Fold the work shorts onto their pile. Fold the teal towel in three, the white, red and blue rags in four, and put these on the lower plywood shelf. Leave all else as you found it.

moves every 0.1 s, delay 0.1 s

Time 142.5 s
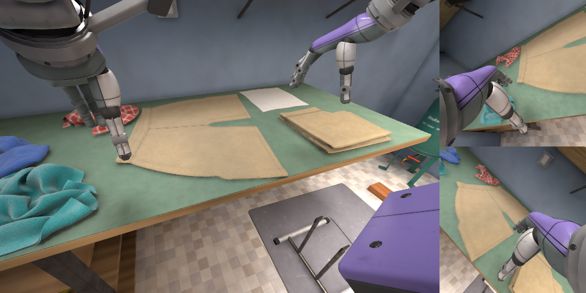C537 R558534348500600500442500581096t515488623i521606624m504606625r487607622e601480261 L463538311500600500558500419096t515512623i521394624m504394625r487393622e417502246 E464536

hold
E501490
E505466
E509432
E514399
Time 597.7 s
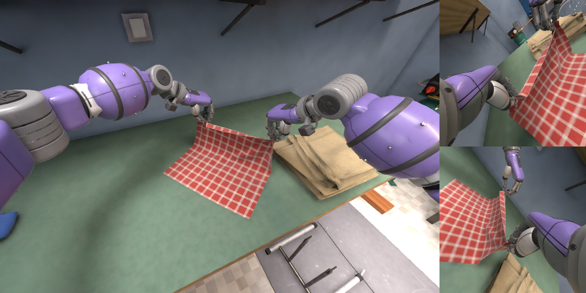C542 R546587356510598517439493579000t515542623i521555625m504556625r487550622e600560272 L490592387510598516413516454000t516456623i521442626m504441626r487448621e427540306 E508542

R491499484495499502500 L492498487496502503500e491491497
R491500483495499503500 L492500486495503503500
R490500483496500503500 L491500485495503503500
R490501482495500502500 L491501485495503503500
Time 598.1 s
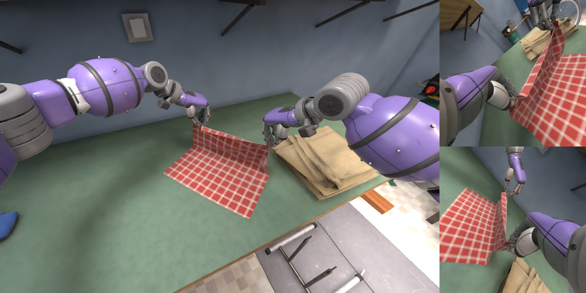C542 R542587349506599510438495578000t515542623i521555626m504556625r487550622e600561271 L486591381506599510410510457000t516456623i521442626m504441626r487448621e423538305 E508542

R490501482495499502500 L491501485495503503500
R490502482495499503500 L492501485495502503500
R490502483495499503500 L492501485496502502500
R491502484495499502500 L492502486496503502500
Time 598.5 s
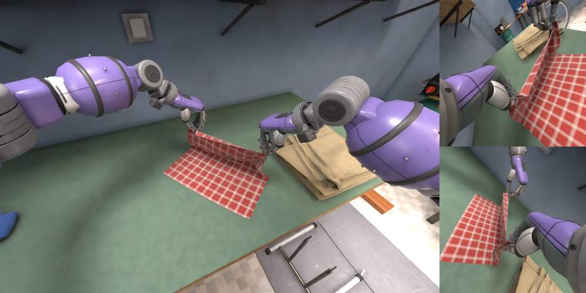C542 R538587342502600504437498578000t515542623i521555626m504556625r487550622e601562270 L482592375502600504409504459000t516456623i521442626m504441626r487448621e421537304 E508542

R494502490 L495502491
R498501497499500501500
L500500500
hold
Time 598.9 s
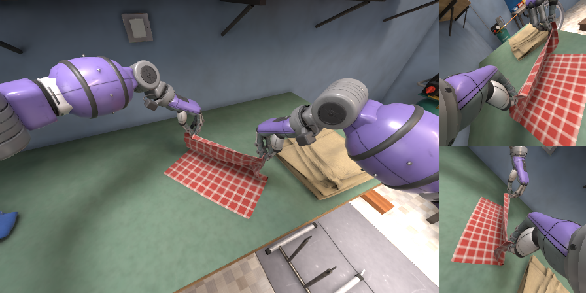C542 R536588338501600501437500578000t515542623i521555626m504556625r487550622e601563269 L480592372501600501408501461000t516456623i521442626m504441626r487448621e418537302 E508542

hold
hold
R497504493499500501500 L497503494498501501500
R493508486497500502500 L494507488496502502500
R491510483496499502500e503503495 L492509486495502503500
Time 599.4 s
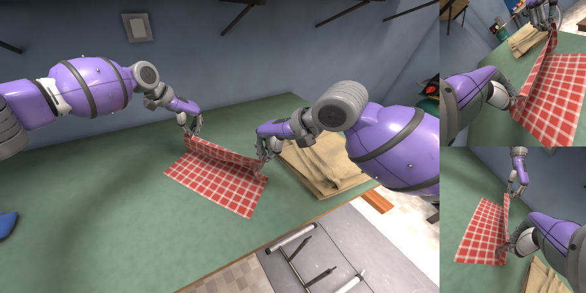C542 R534590335499600499437500578000t515542623i521555626m504556625r487550622e601564268 L479594369499600498407499462000t516456623i521442626m504441626r487448621e417537302 E508542

R491511484496499502500 L492510487496502503500
R492512485496499502500 L493511487496503502500e496499498
R493513487496500502500 L493511488496503502500
R493513488496500502500 L494510490496502502500
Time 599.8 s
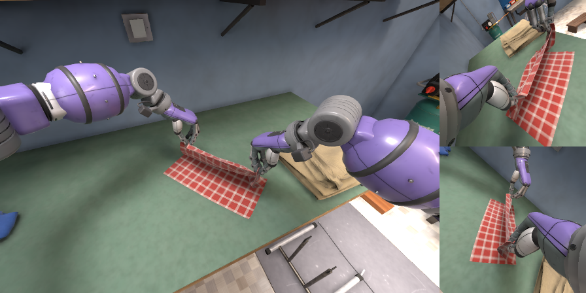C542 R531595329496600493436503577000t515542623i521555626m504556625r487550622e602566266 L476598364496600493406493466000t516456623i521442626m504441626r487448621e415537301 E508542

R493514488496500502500 L494512490496502502500
R494513489497500502500 L495512490497501501500
R494514490497500502500 L495512491497501501500
R495515491497500502500 L495512492497501502500
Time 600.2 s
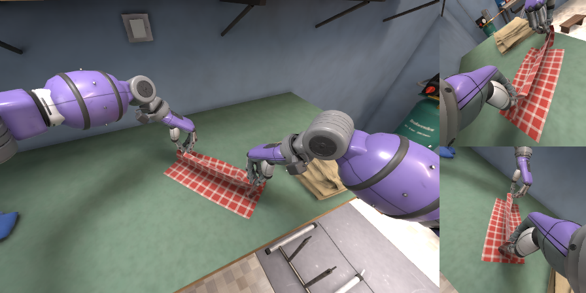C542 R528600324494599489436504577000t515542623i521555626m504556625r487550622e602568265 L474603360494599488406490468000t516456623i521442626m504441626r487448621e414538300 E508542

R495515491497500502500 L496513493497501502500
R496514493 L497513494498501501500
R497515494 L497513495499501500500
R497514494 L497512495
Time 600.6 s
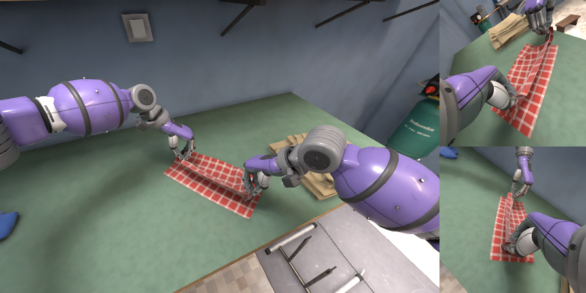C542 R526607321491599486436505577000t515542623i521555626m504556625r487550622e602572262 L472609356491598485405487470000t516456623i521442626m504441626r487448621e413541299 E508542

R497514494501500499500 L497512495501501499500
R497514495 L497512496502501499500
R498514496501500499500 L498511497
R498513497502500499500 L498511497502501499500
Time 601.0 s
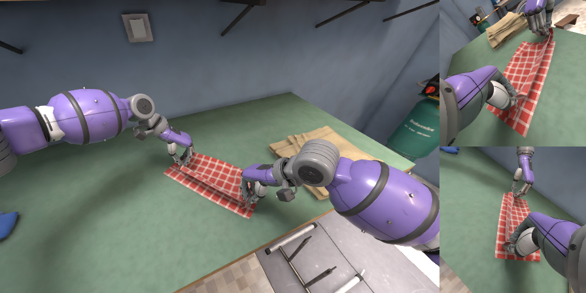C542 R525612319492599487436505577000t515542623i521555626m504556625r487550622e601575260 L471613355492599486405489471000t516456623i521442626m504441626r487448621e412543298 E508542

R498512497503499499500 L498510497503501499500
R498512497504500498500 L498510497504500498500
R499511498505500497500 L499509497504500497500e493502495
R499511498505500497500 L499508498505500497500
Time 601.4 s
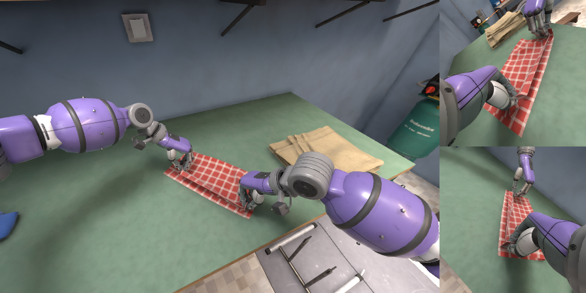C542 R524618318496600493436503577000t515542623i521555626m504556625r487550622e601578258 L470618354495600492405493471000t516456623i521442626m504441626r487448621e409546296 E508542

R499510498504500497500 L499507499505500497500
R500506499503500498500 L499505499
hold
hold
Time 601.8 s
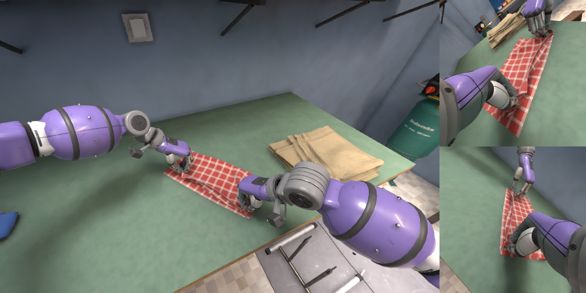C542 R524620318498600498436501577000t515542623i521555626m504555625r487550622e601579257 L470620353498600496404497471000t516456623i521442626m504441626r487448621e407547294 E508542

R500502499
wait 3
R501495501 L500495503
R501489503 L500490505501499500500
R501486505500500500500 L501487505
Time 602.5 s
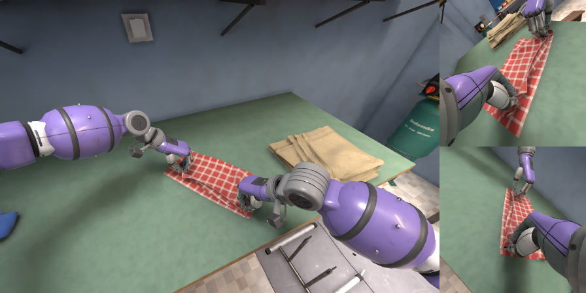C542 R524620318498600498436501577000t515542623i521556626m504556625r487550622e601579257 L470619354498600496404497471000t516456623i521442626m504441626r487448621e407546295 E508542

R501486506 L501488505
R501485506 L501488506501499499500
R502486506500500499500 L501488506
R502486507501500499500 L501488506501499500500
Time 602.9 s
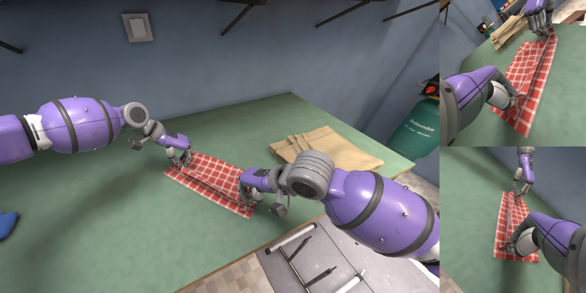C542 R524613320499600498436501577000t515542623i521555626m504556625r487550622e601576260 L471613356499600498405498469000t516456623i521442626m504441626r487448621e407544295 E508542

R502487506e502491506 L502489506501499500500
R503487507 L503489507
R503487508 L502489507500499499500
R503487508501500500500 L502489507501499500500
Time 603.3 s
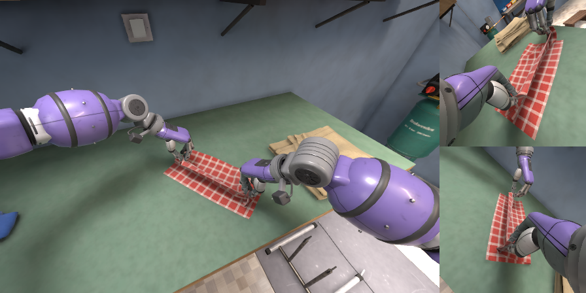C542 R526607323499600498436501577000t515542623i521555626m504556625r487550622e601573263 L472609359499600499405499468000t516456623i521442626m504441626r487448621e408543296 E508542

R503488508 L502489508501499500500
R504489509 L503490508501499499500
R504489510501500499500 L504490509501499499500
R504488510 L504491509502498499500
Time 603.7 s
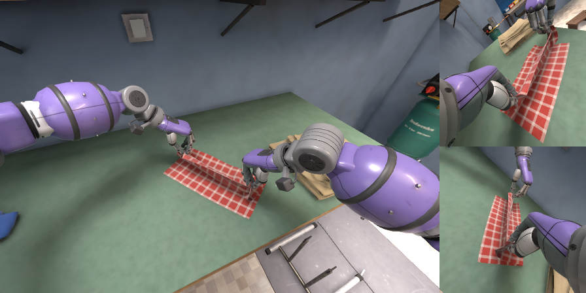C542 R527602327499600499436500577000t515542623i521555626m504556625r487550622e601570265 L473604363500600500406500467000t516456623i521442626m504441626r487448621e410541297 E508542

R505488510502500499500 L504490509502498499500e504493504
R506489511503501498500 L505490510502498499500
R507488513503501498500 L506490511503498499500
R508488514503501498500 L506490512503497498500
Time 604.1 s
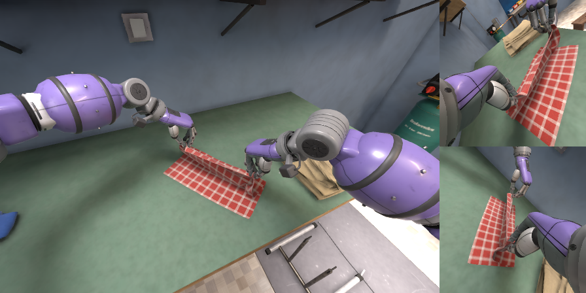C542 R529597332502600503437499577000t515542623i521555626m504556625r487550622e600567267 L475600367502600503407503464000t516456623i521442626m504441626r487448621e412539299 E508542

R509488515503501499500 L507490513503497498500
R509488515503501499500 L508491513503498498500
R509490515503501498500 L508492513503498498500
R509492516503501498500 L508493514503497498500
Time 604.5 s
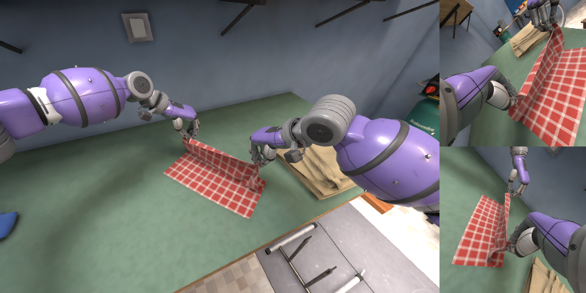C542 R533592338504600507438497578000t515542623i521555626m504556625r487550622e600565269 L478596372505600507408507461000t516456623i521442626m504441626r487448621e415539300 E508542

R510493517503501498500 L509494515503497498500
R510495518503500498500 L510496515503497498500
R510498518504501498500 L509499515503497498500
R510502517504501498500 L508502515504497498500
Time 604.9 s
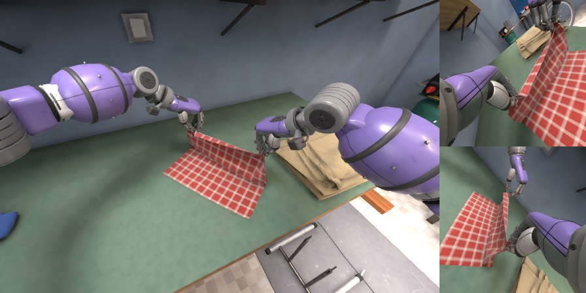C542 R537589345507599511438496578000t515542623i521555626m504556625r487550622e600563271 L482593378507599511410511458000t516456623i521442626m504441626r487448621e418539302 E508542

R511504518504501498500 L509503516504497497500
R511505519505501498500 L509505517504497497500
R512506520505501498500 L510507517504496497500
R511509519504501498500 L509508516504496497500e514506505
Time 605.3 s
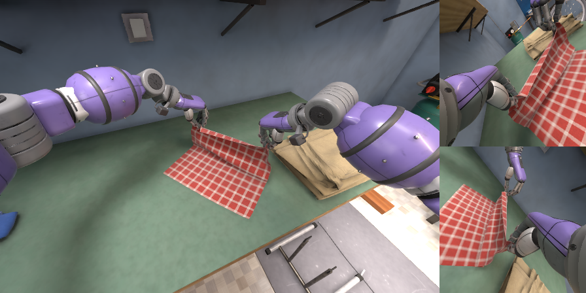C542 R542590353510598517439493579000t515542623i521555626m504556625r487550622e599563271 L486594385510598516413517454000t516456623i521442626m504441626r487448621e424542305 E508542

R510510519505502498500 L510509517504496497500e516507504
R510511518505501498500 L509511517504497498500e518510505
R510514517504501498500 L509513517504498498500e521513505
R510516517503501498500 L509515517503498498500
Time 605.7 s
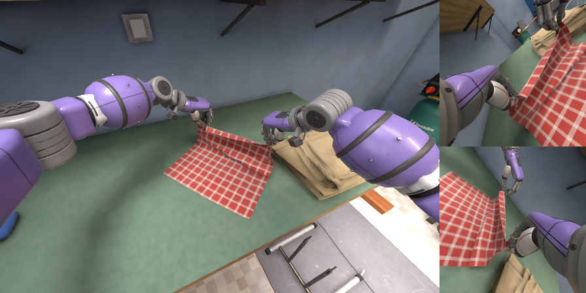C542 R547595361513597523440489579000t515542623i521555626m504556625r487550622e597565272 L490599392513597522416523451000t516456623i521442626m504441626r487448621e431546307 E508542

R509518516 L509518516502498498500
R506513509501500499500 L506514509
R502505503501500500500 L502505503
L499500500501500500500
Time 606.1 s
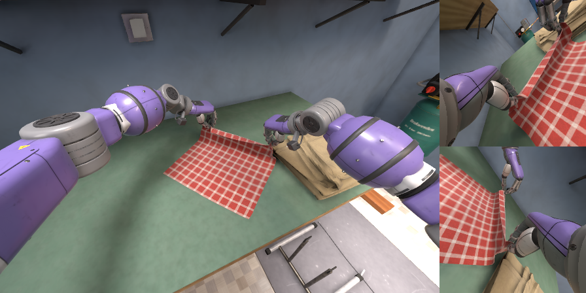C542 R550601367515596525441489580000t515542623i521555626m504556625r487550622e595566273 L494605398515596525418526450000t516456623i521442626m504441626r487448621e442551308 E508542

hold
hold
hold
R500496500499500500500 L500497500499500501500
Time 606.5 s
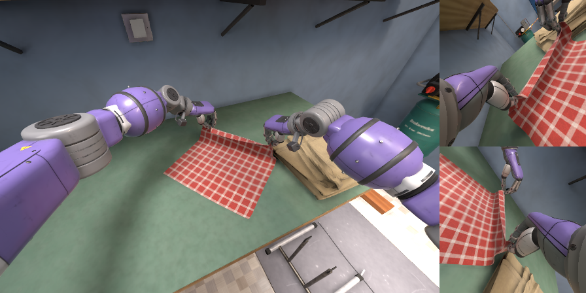C542 R550601367515596526441488580000t515542623i521555626m504556625r487550622e595567273 L494605398515595526418527450000t516456623i521442626m504441626r487448621e441552308 E508542

R499492498498500501500 L499494500498500502500
R496488494496499503500 L496490495496501503500
R494486488494499503500e504490502 L494488489494502504500
R491487483493498503500 L491489485494504504500
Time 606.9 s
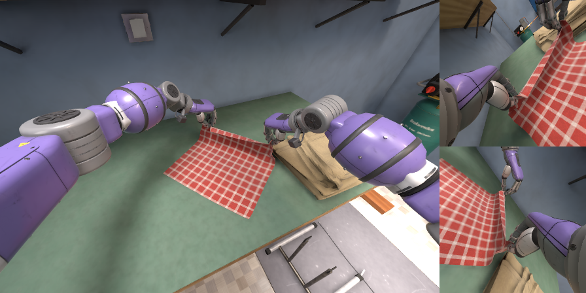C542 R549598365512597522440490580000t515542623i521555626m504556625r487550622e596564274 L492602397512597522416522450000t516456623i521442626m504441626r487448621e440548308 E508542

R490492480493498503500 L490493483494504504500
R489496480494498503500 L490497483495504504500
R489498481494498503500 L491499484495504504500
R489501481495499503500 L491501484495504503500
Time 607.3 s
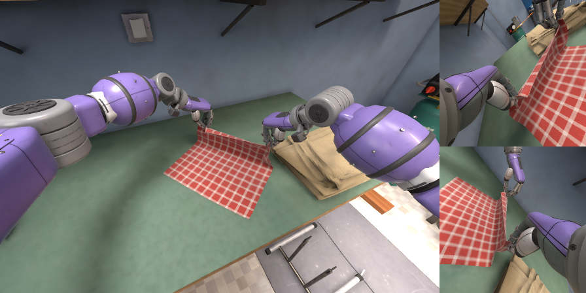C542 R545595358508599514439494579000t515542623i521555626m504556625r487550622e597563273 L489600391508599514413514453000t516456623i521442626m504441626r487448621e434545308 E508542

R489504481495499502500 L491502484495504503500
R490507481495499502500 L491505484495503503500
R490507482495499502500 L492506485496503503500e490496497
R491508483496499502500 L492507487496503502500e492497498
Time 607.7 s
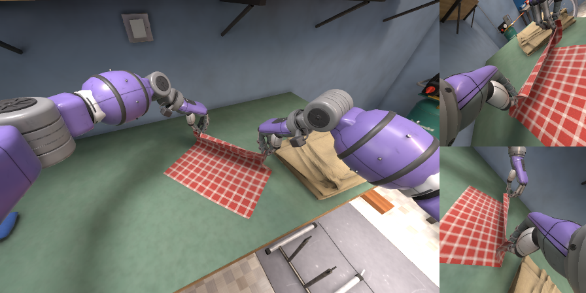C542 R540596350504600507437497578000t515542623i521555626m504556625r487550622e598565271 L485601383504600507410506457000t516456623i521442626m504441626r487448621e429544306 E508542

R491509484496499502500 L493506488496503502500
R492511486497500502500 L493509488497503502500
R493511487497500502500 L494510489498503501500
R493514487497499502500 L494512490497503501500
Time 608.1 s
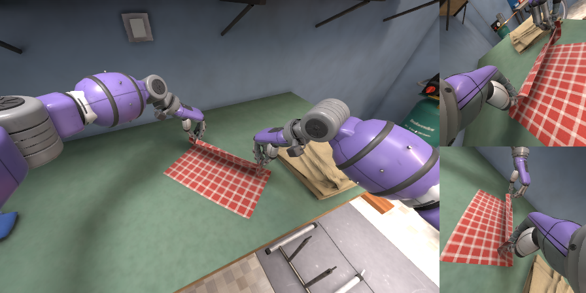C542 R536600342501600501437499578000t515542623i521555626m504556625r487550622e599568268 L481604377500600502408501461000t516456623i521442626m504441626r487448621e425543305 E508542

R493515488498499501500 L494512491497503501500
R494516489498499501500 L495513491497503502500
R495516491498499501500 L496513492498503502500
R496516492498500501500 L497513493499502501500
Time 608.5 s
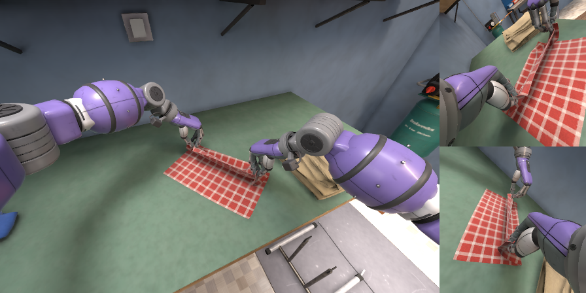C542 R533607337499600498436501577000t515542623i521556626m504556625r487550622e599571266 L479610373498600498406498465000t516456623i521442626m504441626r487448621e424546304 E508542

R496517493e500504496 L496514494499502500500
R496517494499500501500 L496514495499502500500
R497516494 L497513495499502501500
R497513493 L497510494
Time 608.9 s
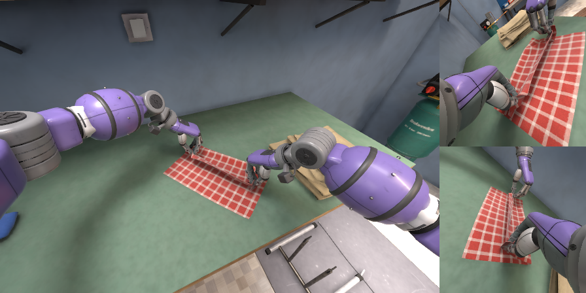C542 R531613334498600496436501577000t515542623i521556626m504556625r487550622e599573265 L477615371498600497405497468000t516456623i521442626m504441626r487448621e424548304 E508542

R495508491499500500500 L496505493500501500500
R494505489 L494503490500501500500
R493504487 L492503487500501500500
R493503487 L492503486
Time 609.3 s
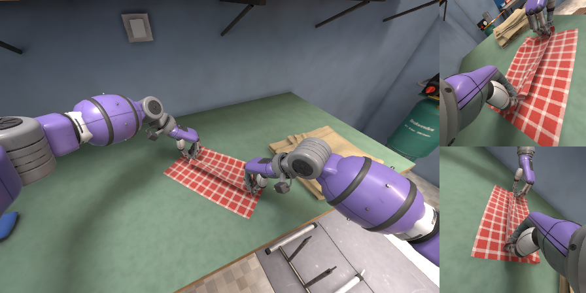C542 R529617331497600495436502577000t515542623i521556626m504556625r487550622e599575263 L475618368497600496405496470000t516456623i521442626m504441626r487448621e421549302 E508542

R492502486 L492502486499501500500e486496493
R493502487 L492501487e486495492
R493502487501500500500 L492500488500500499500e486497492
R493501487 L493501488501500499500
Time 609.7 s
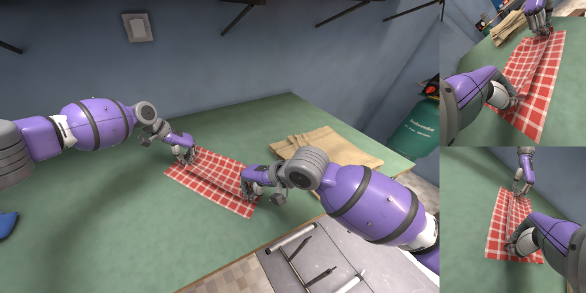C542 R526618325497600495436502577000t515542623i521556626m504556625r487550622e599577261 L472619362497600496404496471000t516456623i521442626m504441626r487448621e414548299 E508542

R493501487 L494501488
R493502487500499499500 L493501487
R494501489 L494500489
R496500493 L496500493
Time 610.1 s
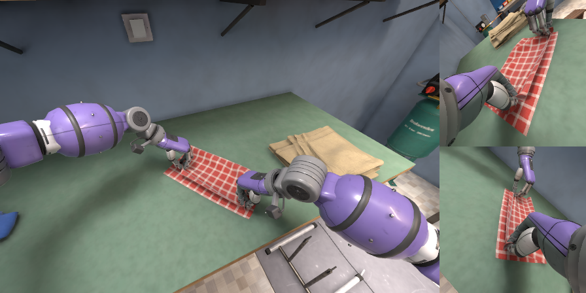C542 R522619319498600496436502576000t515542623i521556626m504556625r487550622e599579259 L469619356498600497404497471000t516456623i521442626m504441626r487448621e407547294 E508542

hold
hold
hold
L500500500501500500500
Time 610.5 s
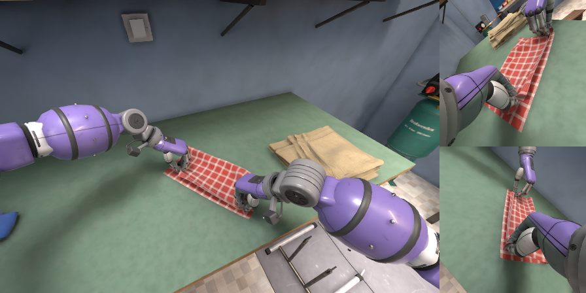C542 R522619318498600496435502576000t515542623i521556626m504556625r487550622e599579258 L468619355498600497404497471000t516456623i521442626m504441626r487448621e407547294 E508542

R500500500501500500500 L500500500501501499500
R500501500502500501500 L499501500501502498500
R500502500503499501500 L499502501502503496500
R501502501504497501500 L499503500502504494500
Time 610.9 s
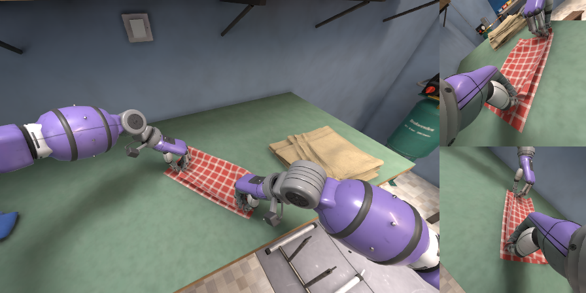C542 R522619318497600499435499576000t515542623i521556626m504556625r487550622e600580257 L468620355501600499404501473000t516456623i521442626m504441626r487448621e406549293 E508542

R501502501504496502500 L499503500503504492500
R500503501504497502500 L499503500503505492500
R500503501504497502500 L499503500503505493500
R501503501504497502500 L500503500502504493500
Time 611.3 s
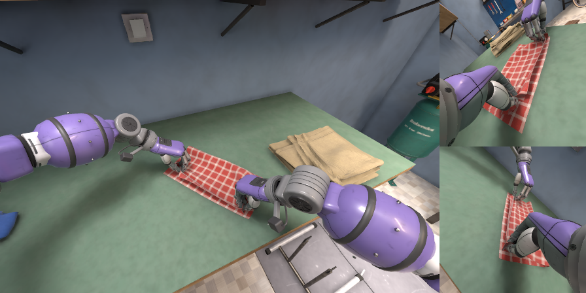C542 R522620319495600505431493572000t515542623i521555626m504556625r487550622e601580255 L468621355512599502403512480000t516456623i521442626m504441626r487448621e405553291 E508542

R501502501503498502500 L499502500502503494500
R500501500502499501500
L500500500501501499500
L500501500
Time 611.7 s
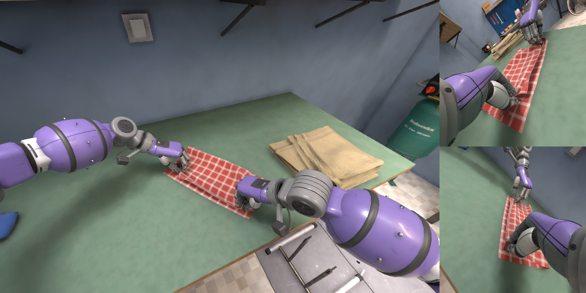C542 R522621319493599508430489571000t515542623i521555626m504556625r487550622e602580254 L468621355518598504403518483000t516456623i521442626m504441626r487448621e405555290 E508542

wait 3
R500501500
R499501500
hold
hold
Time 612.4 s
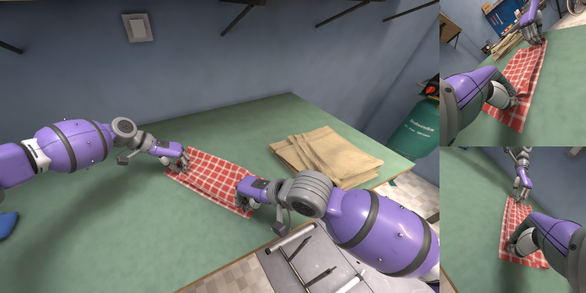C542 R522621319493599508430489571000t515542623i521555626m504556625r487550622e602580254 L468621355518598504403518484000t516456623i521442626m504441626r487448621e405555290 E508542

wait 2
L500501500
hold
L500501500
L500501500
hold
L500501500
hold
